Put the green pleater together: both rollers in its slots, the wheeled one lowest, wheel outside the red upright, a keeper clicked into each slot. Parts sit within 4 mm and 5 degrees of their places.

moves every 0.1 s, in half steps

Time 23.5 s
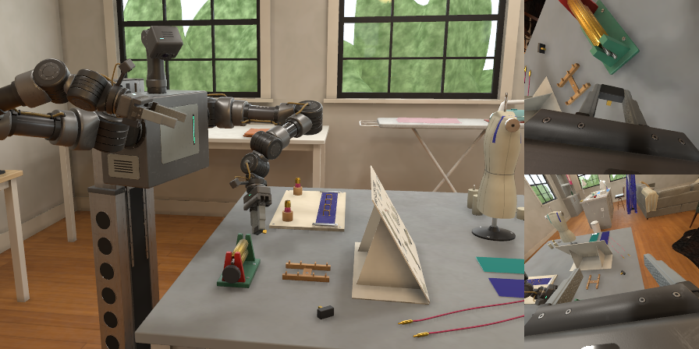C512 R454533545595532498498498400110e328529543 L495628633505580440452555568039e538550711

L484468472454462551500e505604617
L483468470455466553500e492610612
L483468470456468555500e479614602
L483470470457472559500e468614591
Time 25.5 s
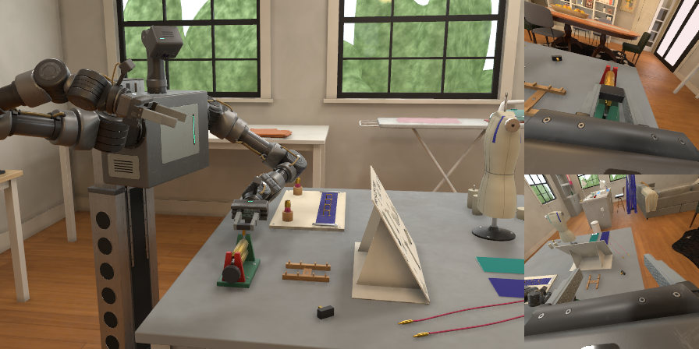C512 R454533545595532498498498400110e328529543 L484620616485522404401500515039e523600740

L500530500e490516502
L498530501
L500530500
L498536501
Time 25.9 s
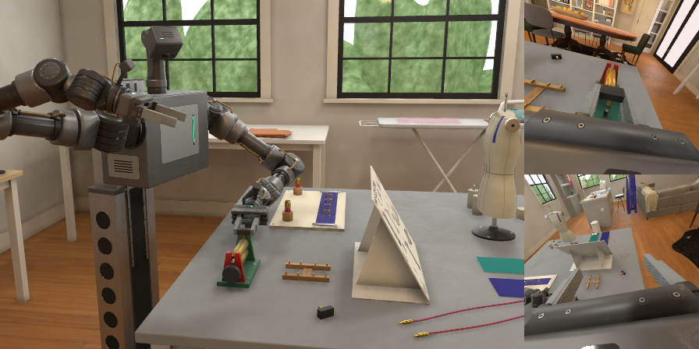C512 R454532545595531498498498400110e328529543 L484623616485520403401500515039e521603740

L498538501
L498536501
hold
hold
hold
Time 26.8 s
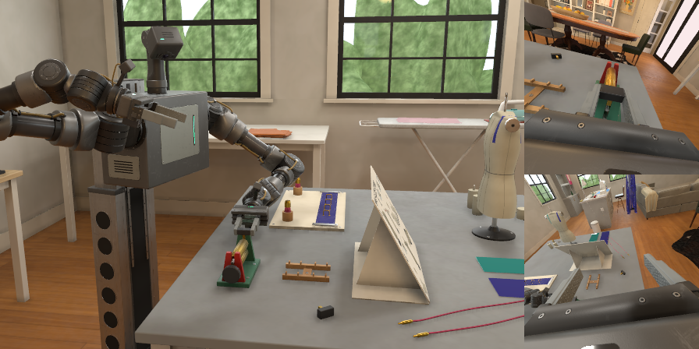C512 R454533545595532498498498400110e328529543 L484624616485521403401500515039e521603741

L498496501
hold
hold
L500500500500500500500
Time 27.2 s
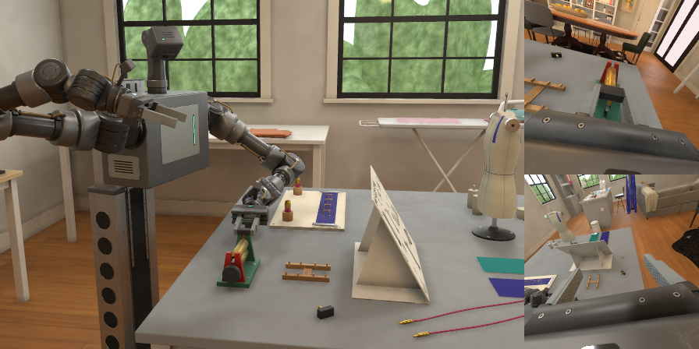C512 R454533545595532498498498400110e328529543 L484624616485521403401500515039e521603740

hold
hold
hold
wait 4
L500500500500500500519
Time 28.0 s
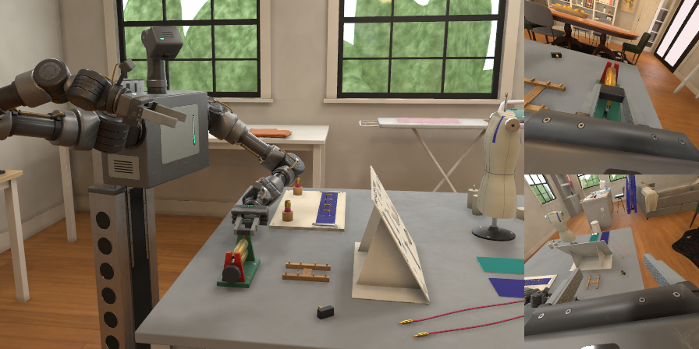C512 R454532545595532498498498400110e328529543 L484624616485521403401500515039e521603740

hold
hold
hold
L502496504
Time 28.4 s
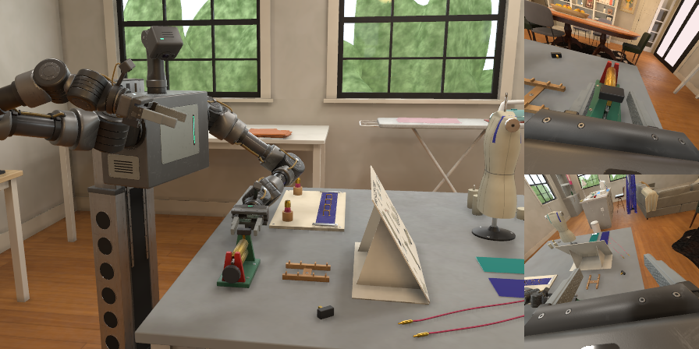C512 R454533545595532498498498400110e328529543 L484624616485521403401500515058e521603740

L504478516502500499500
L513456531504500498500
L536442546
L563440554504498500500
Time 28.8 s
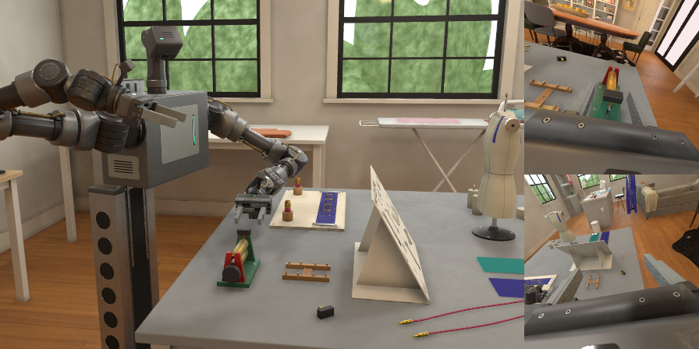C512 R454533545595532498498498400110e328529543 L489615622486523404401500515058e524597745

L585446558510490502500
L594452561516482507500e527404567
L598460564520476507500e521402563
L601464567523472508500e516398560
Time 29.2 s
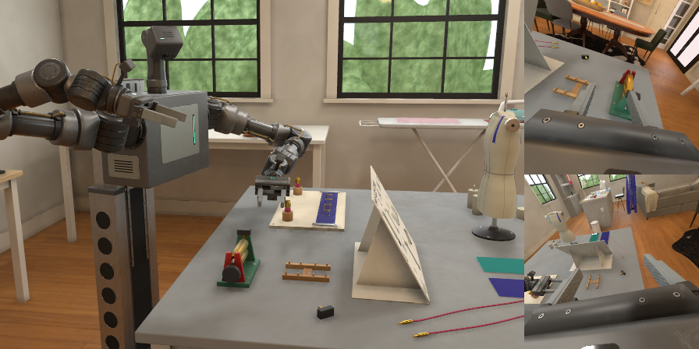C512 R454533545595532498498498400110e328529543 L507606634497533406400495502058e529579758

L601468571525470507500e507404560
L600470574525468507500
L597472577525468507500
L594474580523466508500
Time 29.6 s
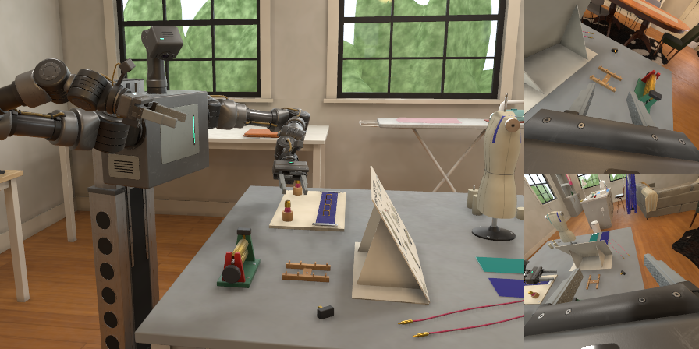C512 R454533545595532498498498400110e328529543 L526600649514548413402492480058e529562770

L593474583522466506500
L590476588521466504500
L588478593521464504500e479438543
L585480595521464504500e478442537
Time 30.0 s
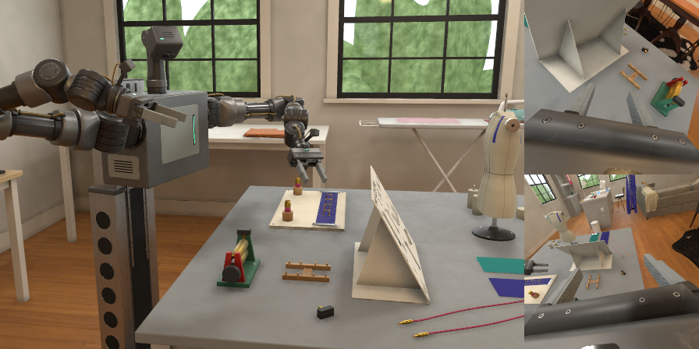C512 R454532545595532498498498400110e328529543 L543596667531560426410492457058e525549780

L583480596519464505500e479450533
L583480598519464503500
L582480600518464501500
L579478597516466502500
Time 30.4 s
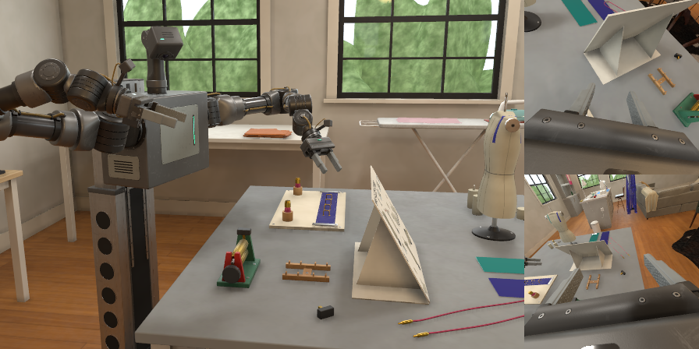C512 R454533545595532498498498400110e328529543 L559592686545568442423497436058e521541786

L574476591512474502500
L567478578509484501500
L551482557504492498500
L534488536502496499500
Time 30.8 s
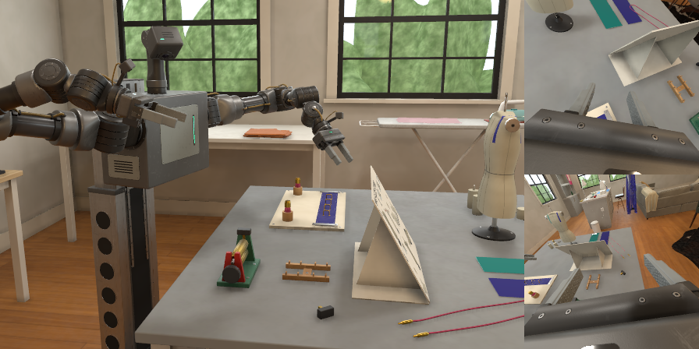C512 R454532545595532498498498400110e328529543 L570587700551571450430500428058e516540792

L518494517
L507498506
hold
hold
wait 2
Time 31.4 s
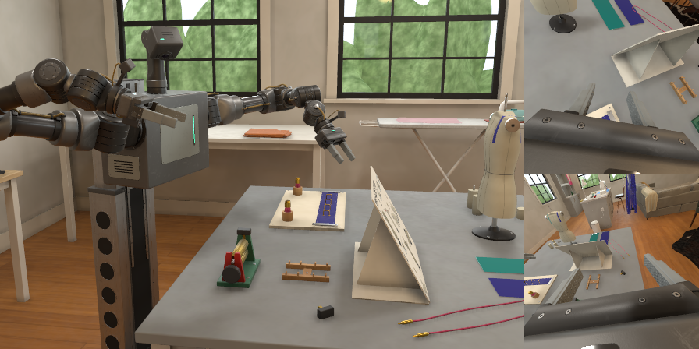C512 R454532545595532498498498400110e328529543 L572587701551571451431500428058e515540793

R505504496504502500500
R511512491511502500500
R520524485520504501500e522520476
R531536481527506502500e535528464
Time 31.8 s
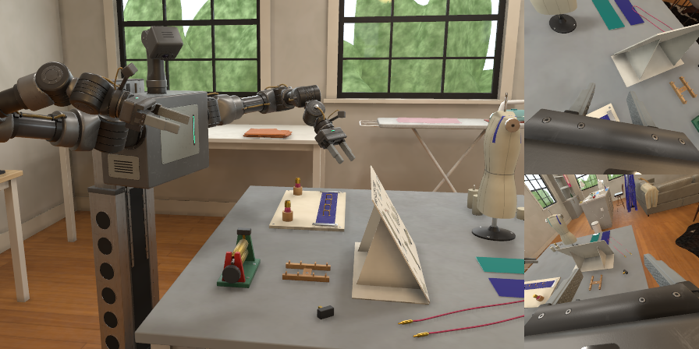C512 R456535543595532499496507400110e330530541 L572587701551571451430500428058e515540793

R540546477532508504500e548536454
R551560477537510506500e559538450
R560570482543512510500e570544443
R571586488547512513500e587540443
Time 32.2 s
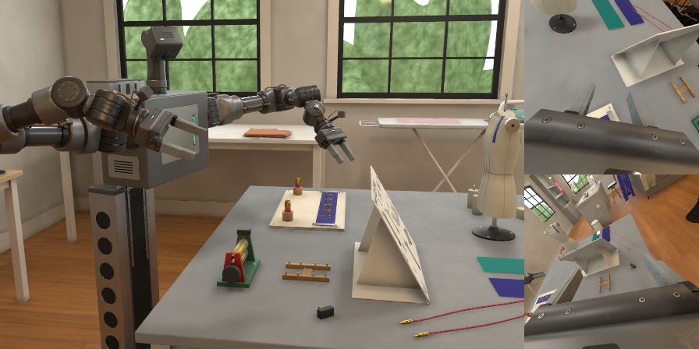C512 R467547539593537502489532406110e341538531 L572587701551571451430500428058e515540793

R578596496546512518500e599540442
R585610506545512525500
R588618520543514530500 L500500500
R589626533538516534500e638526456 Le499500498
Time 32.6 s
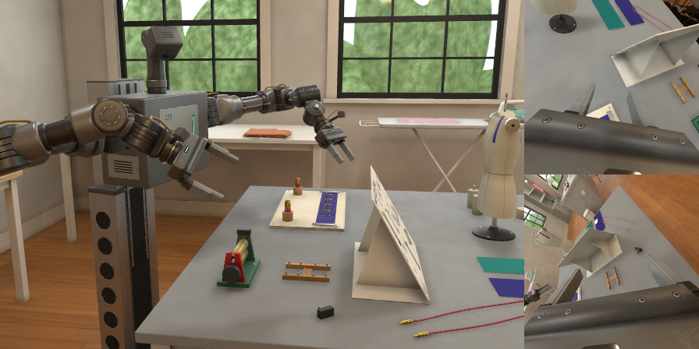C512 R483569541586551507474555421110e362545521 L572587701551571451431500428058e515540793

R584626541530516535500e642514467 Le498500501
R577624546522516538500e647502478 Le498500501
R567626548514516540500e653498489
R557618544503518540500e654486501 Le500498500
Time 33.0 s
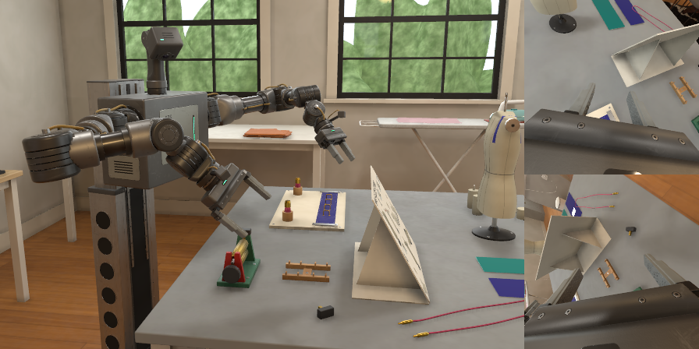C512 R497590549573568508454557432110e391547516 L572587701551571451431500428058e515540793

R547612535494518539500e654480512
R538598523487518536500e649470525
R529580512478518531500e636464535 Le500498500
R523564497471518525500e623456542
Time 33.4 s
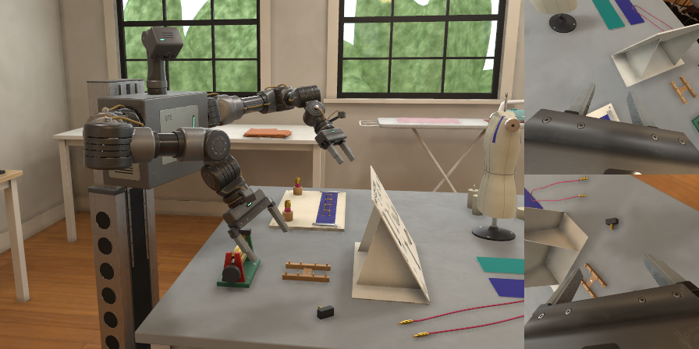C512 R505612554553584491433536436110e419542520 L572587701551571451431500428058e515540793

R520544485466516518500e615456548
R520530475464514513500e604456552
R520514470464514508500e591460553
R519502468467512505500e575460551
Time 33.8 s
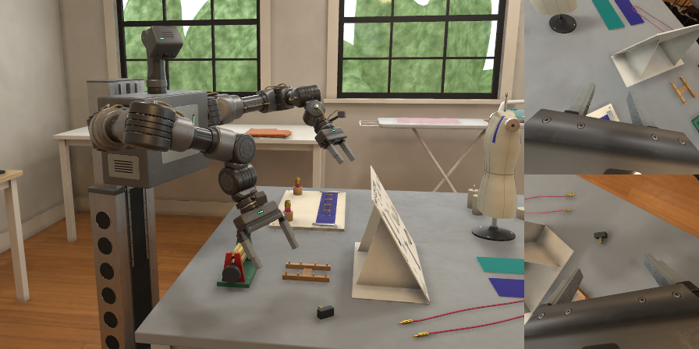C512 R509617549545583467424516437110e439534530 L572587701551571451431500428058e515539793

R518492469470510501500e563466548
R516486470472506501500e553466545
R512486476478504498500e541476537
R509488481484504498500
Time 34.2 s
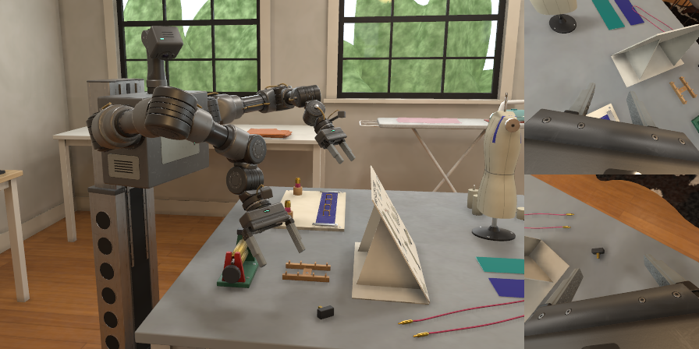C512 R512615544543577453422506438110e449528538 L572587701551571451431500428058e515539793

R506492489490502498500
hold
R499500498498500501500
R500500500
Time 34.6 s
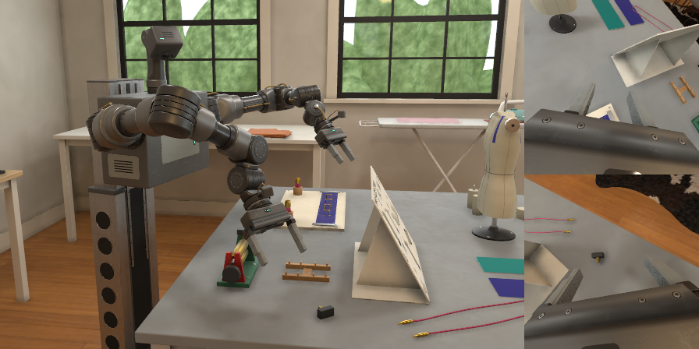C512 R513614543543574449421504438110e451527540 L572587701551571451430500428058e515539793

hold
hold
R519516503500504500460
R539532506501508502460
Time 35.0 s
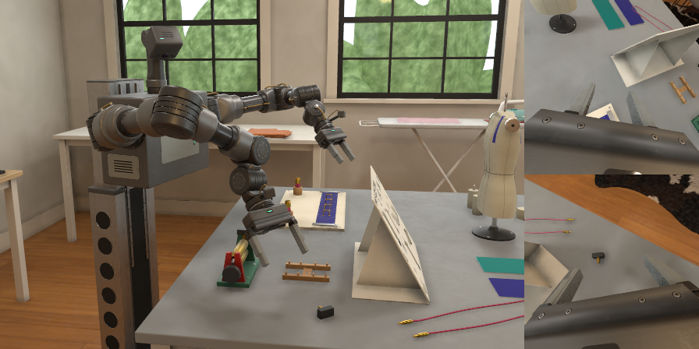C512 R515616543542574448420503440110e452528541 L571587701551571451430500428058e515539793

R564552508502514506460
R577564509500518506460
R578574507500516506471
R565576501500512504500e558562563
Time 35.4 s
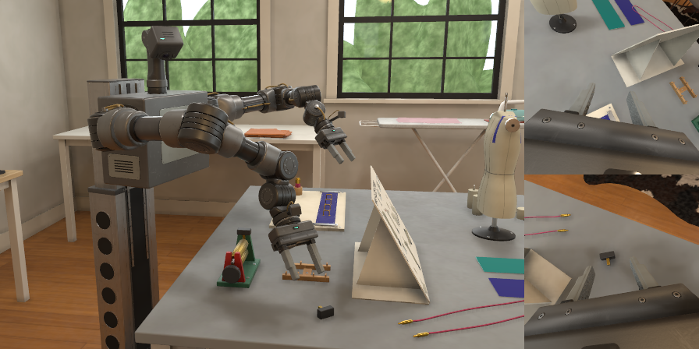C512 R529629545533577445414500448063e465538552 L572587701551571451431500428058e515539793

R541564494
R520548492
R505526491
R502510495
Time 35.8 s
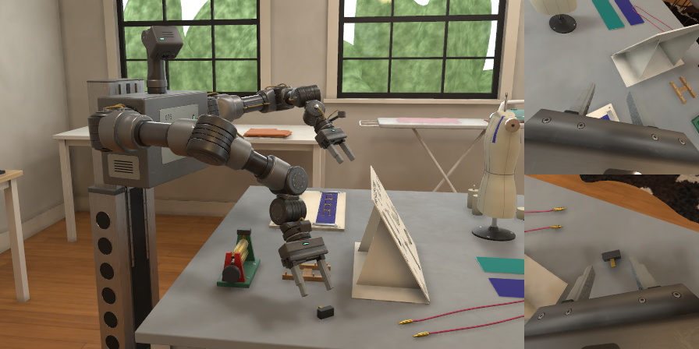C512 R533637543532577444414500450063e470546557 L572587701551571451430500428058e515539793

hold
R500500500
hold
R502506495500502500500
R507518486
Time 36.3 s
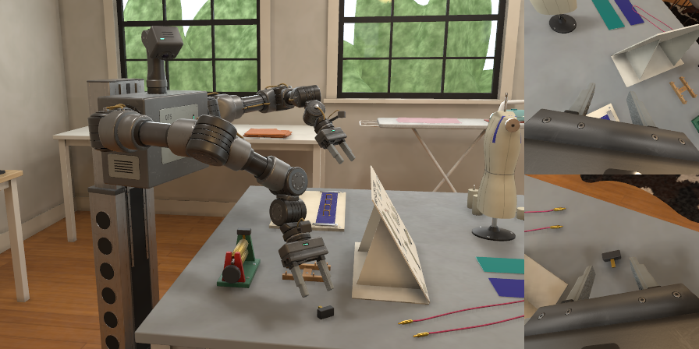C512 R533637543532577444413500450063e470546557 L572587701551571451430500428058e515539793

R514532477500502500500e498538494
R518540469e495546493
R517540467
R513532473
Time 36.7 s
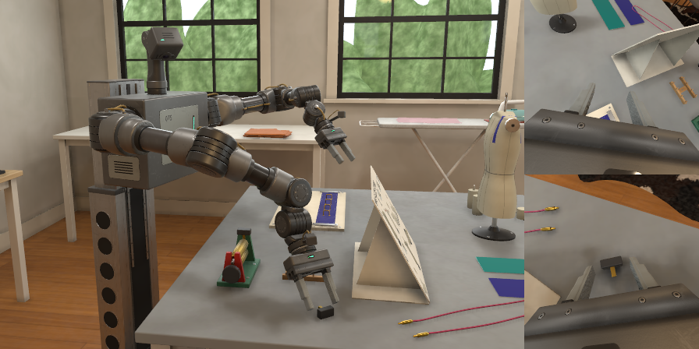C512 R536644538531577444413500451063e469554557 L572587701551571451431500428058e515540793

R509518485
R502510495
hold
hold
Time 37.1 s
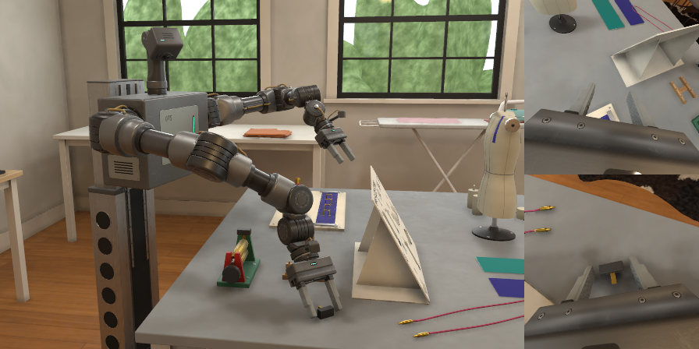C512 R537647536531577444413500451063e469556558 L572587701551571451430500428058e515540793

hold
R500476500502502499500
R497452499504502500500
R486428493512504504500
